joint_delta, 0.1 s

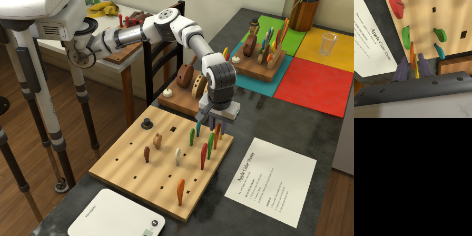R joints -3 113 96 70 72 98 46, 755 -309 116, 6 13 -99, -92 39 0, 26. Torso joints 687. Base. Camera 691 -1056 844, -6 73 -68, 99 10 2

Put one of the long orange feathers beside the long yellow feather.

R499496502504503495498500 B500500500
